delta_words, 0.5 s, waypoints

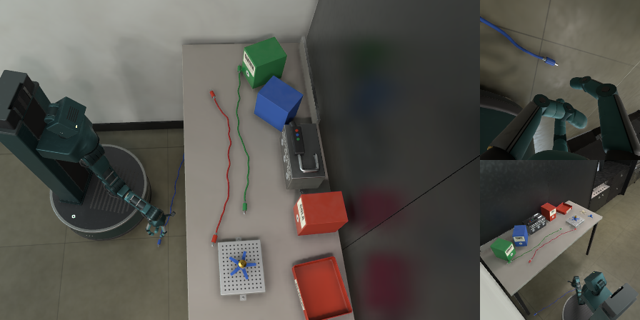R -316 2232 561, -6 90 -43, -12 -44 -89, 41, tips 0 30 106, 24 14 153, -24 14 153. Base. Camera 2377, 6 91 42, 100 -7 0

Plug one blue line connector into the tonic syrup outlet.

R down 134 near 8 tipnear 4 cw 1 close 1t500500500i500500500m500500500
